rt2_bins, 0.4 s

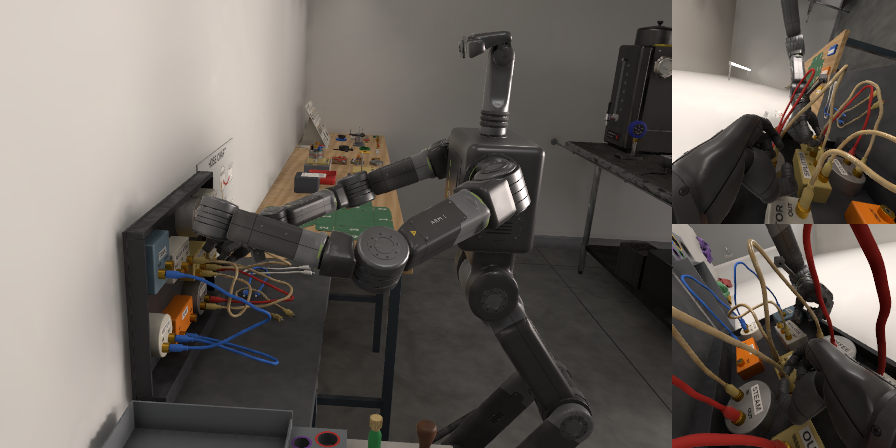R 621 122 987, 62 50 -60, 0 77 64, 0, tips 19 39 104, 19 55 107, 6 45 62, -10 43 56, -22 42 51. L 603 216 1085, 49 -52 -70, 36 85 -38, 13, tips 18 -27 106, 17 -67 107, 6 -43 75, -10 -41 66, -22 -39 59. Base. Camera 317 1442 1513, 2 -96 -29, -100 -4 4

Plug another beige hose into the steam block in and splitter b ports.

0 125 131 128 128 128 128 255 128 128 128 128 128 128 128 128 128 128 128 128 128 128 128 129 128 127 128 128 128 221 128 128 128 128 128 128 128 128 128 128 128 128 128 128 128 128 128 128
